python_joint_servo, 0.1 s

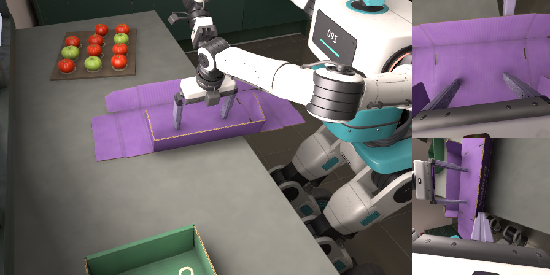R joints 113 70 -117 106 -38 62 17, 416 -185 47, -3 74 -67, 2 -67 -74, 0. L joints 106 21 -105 89 -67 62 -20, 490 -19 18, 5 -35 -94, -99 -13 0, 127. Torso joints 213. Base. Camera 689 837 673, -19 -75 -63, -97 24 0
right.servo_j([1.967, 1.222, -2.042, 1.852, -0.668, 1.078, 0.303])
right.gripper.move(0.000)
left.servo_j([1.858, 0.362, -1.828, 1.550, -1.176, 1.088, -0.346])
left.gripper.move(0.127)
torso.move(0.213)
base.move(0.000, 0.000, 0.000)

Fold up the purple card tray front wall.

right.servo_j([1.931, 1.139, -2.015, 1.789, -0.619, 1.036, 0.289])
left.servo_j([1.840, 0.355, -1.845, 1.562, -1.195, 1.069, -0.350])
left.gripper.move(0.128)
torso.move(0.212)
